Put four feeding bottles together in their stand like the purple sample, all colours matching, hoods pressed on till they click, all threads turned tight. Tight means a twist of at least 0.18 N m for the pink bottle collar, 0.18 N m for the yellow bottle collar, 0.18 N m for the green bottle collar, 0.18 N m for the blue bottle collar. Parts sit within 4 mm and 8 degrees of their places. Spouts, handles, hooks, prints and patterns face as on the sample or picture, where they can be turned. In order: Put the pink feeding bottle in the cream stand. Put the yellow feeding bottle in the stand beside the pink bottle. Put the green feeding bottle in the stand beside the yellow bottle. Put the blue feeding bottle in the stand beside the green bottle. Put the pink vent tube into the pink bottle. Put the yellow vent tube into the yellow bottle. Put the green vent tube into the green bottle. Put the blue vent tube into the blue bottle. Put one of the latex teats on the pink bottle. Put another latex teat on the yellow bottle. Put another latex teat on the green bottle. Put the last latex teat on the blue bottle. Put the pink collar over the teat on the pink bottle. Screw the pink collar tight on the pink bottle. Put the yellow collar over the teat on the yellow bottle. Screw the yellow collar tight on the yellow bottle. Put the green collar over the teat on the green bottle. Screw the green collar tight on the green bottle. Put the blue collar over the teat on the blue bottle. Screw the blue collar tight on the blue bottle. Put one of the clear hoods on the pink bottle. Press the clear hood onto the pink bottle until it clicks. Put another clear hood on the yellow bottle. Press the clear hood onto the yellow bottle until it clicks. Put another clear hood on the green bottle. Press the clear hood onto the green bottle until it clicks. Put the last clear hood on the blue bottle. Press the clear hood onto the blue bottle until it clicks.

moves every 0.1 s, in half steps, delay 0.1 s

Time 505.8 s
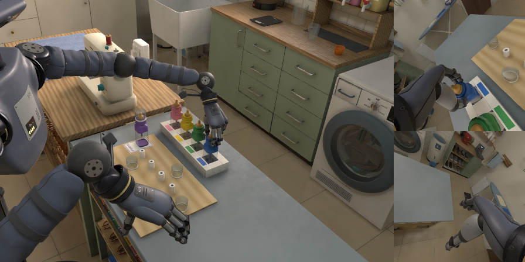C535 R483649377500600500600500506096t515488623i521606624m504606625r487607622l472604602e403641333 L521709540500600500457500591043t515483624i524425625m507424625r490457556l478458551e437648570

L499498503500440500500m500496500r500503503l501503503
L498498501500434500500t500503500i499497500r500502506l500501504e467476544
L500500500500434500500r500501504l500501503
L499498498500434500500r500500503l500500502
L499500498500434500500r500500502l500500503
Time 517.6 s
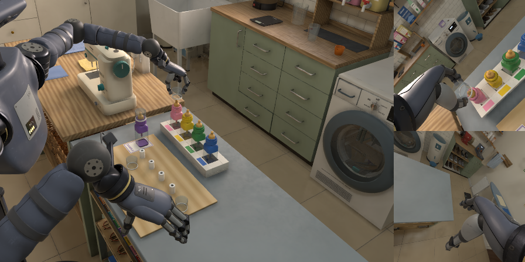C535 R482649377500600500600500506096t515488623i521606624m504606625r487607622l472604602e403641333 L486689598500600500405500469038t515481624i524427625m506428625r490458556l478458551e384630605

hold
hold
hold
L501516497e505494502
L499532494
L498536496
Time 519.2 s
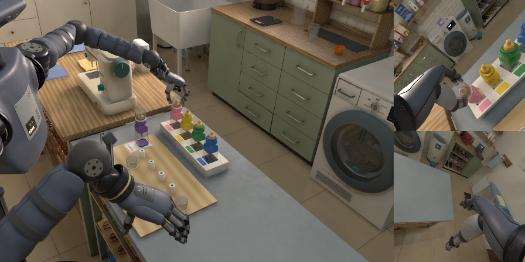C535 R482649377500600500600500506096t515488623i521606624m504606625r487607622l472604602e403641333 L486700597500600500405500469039t515482624i524428625m506428625r490458556l478458551e385631605

L500498500t500502500i500497500m500497500
L500484500t500503500i500495500m500496500
L498470501t500506500i500492500m500492500r500501502l500501501
L482464495t500504500r501503503l500501503
L467466486r500501506l500501503
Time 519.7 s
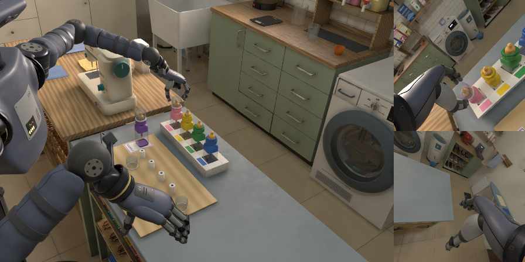C535 R483649377500600500600500506096t515488623i521606624m504606625r487607622l472604602e403641333 L485696597500600500406500467051t515487624i524421625m506421625r490459557l478459552e385631605

L463486486r500501504l501502506
L466510489r500500503
L482528495498500501500r500500502l500500503
L498534501r500500502l500500502
L500542504r500500502
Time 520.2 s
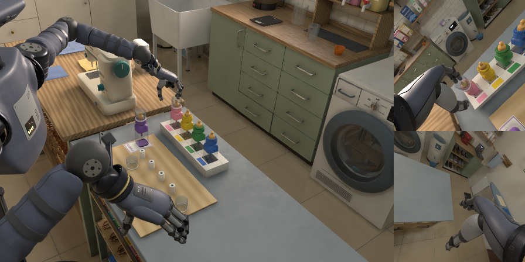C535 R482649377500600500600500506096t515488623i521606624m504606625r487607622l472604602e403641333 L478694594502600500406502467054t515488624i524419625m506419624r490460563l478461558e378629606

L500550504m500499501r500500502
L498556505i500499501m501498502r500500502l501500501
L497558508
L496558506i500497502m501496503
L498558505i500496502m501495503r500500501
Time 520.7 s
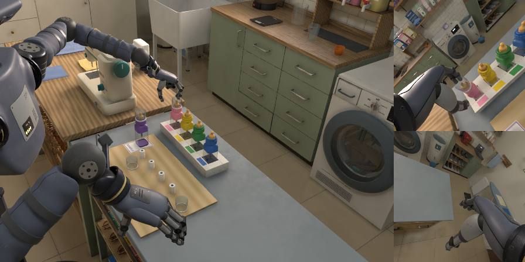C535 R481649376501600500600499506096t515488623i521606624m504606625r487607622l472604602e403641333 L479695594507600501406507467052t515488624i524421624m506421623r490460565l479461560e378629606

hold
Li500495502m501494504
hold
Lm501494503
Lm501495503
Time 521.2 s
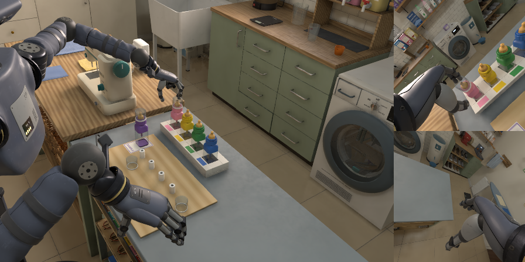C535 R481649376501600500600499506096t515488623i521606624m504606625r487607622l472604602e403641333 L479695594508600502406508467055t515488624i524418626m506418625r490460566l479461560e377629606

Li500497500
hold
hold
L495550504i500499500m502498504
L493536503i500500501
L494516501m502499504
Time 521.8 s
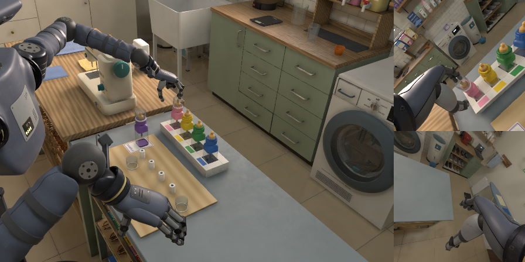C535 R481649376501600500600499506096t515488623i521606624m504606625r487607622l472604602e403641333 L479695595508600502406508467057t515488624i524416626m506416625r490460566l479461560e377629606

L494492496t500502500i500498500m501496503
L493462490496506511500
L489438476498514505500i500500499
L471454447499522503500m499501498
L453488418499528503500m499502497
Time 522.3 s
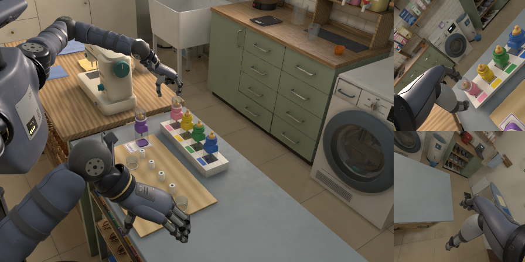C535 R483649377500600500600500506096t515488623i521606624m504606625r487607622l472604602e403641333 L477687592501600500404501472060t515490624i524415626m507414628r490460566l479461560e375628606

L447508410499530503500m499502498
L450516411498530501500
L450520411500528500500
L449518409500528500500
L448518407498528501500
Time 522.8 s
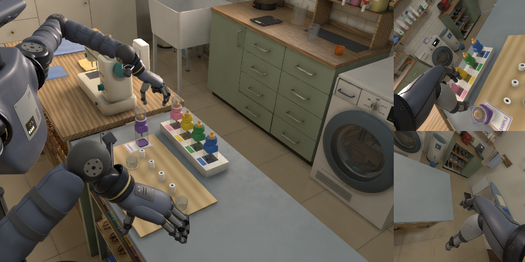C535 R482649377500600500600500506096t515488623i521606624m504606625r487607622l472604602e403641333 L463688568500600501400500499059t515490624i524416625m506416626r490460566l479461560e368626606

L449518409498528501500
L451526412498530501500
L453536418500528500500
L461552430500526500500
L470566444498526501500
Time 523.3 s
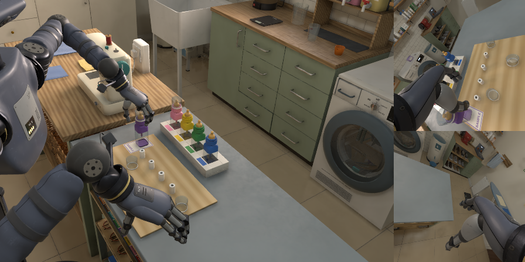C535 R482649377500600500600500506096t515488623i521606624m504606625r487607622l472604602e403641333 L449695543500600501403500526059t515490624i524416625m506416626r490460566l479461560e370627606

L481578463498526501500
L488586479500524500500
L494584492500524500500e535522495
L497574499500520500500
L501552502500510500500
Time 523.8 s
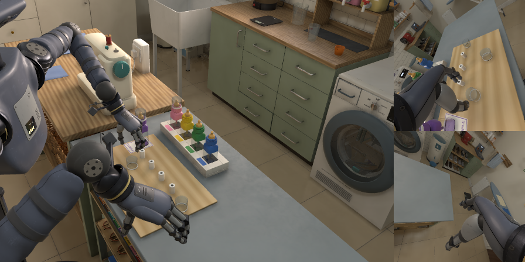C535 R482649377500600500600500506096t515488623i521606624m504606625r487607622l472604602e403641333 L444716534500600500413500548059t515490624i524416625m506416626r490460566l479461560e380634605

L497534499500504500500
L499516498
hold
L501500502
hold
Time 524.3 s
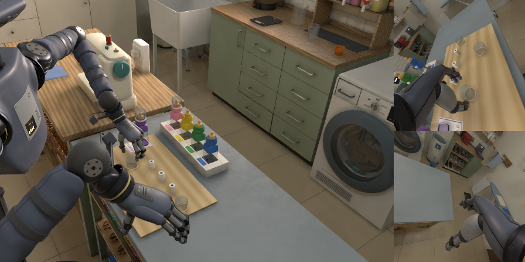C535 R482649377500600500600500506096t515488623i521606624m504606625r487607622l472604602e403641333 L444724534500600500415500553059t515490624i524416625m506416626r490460566l479461560e383637605

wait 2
L501510502
L502522504
L501532502
L500536500t500495500i500504500m500505500
L500530500i500505500
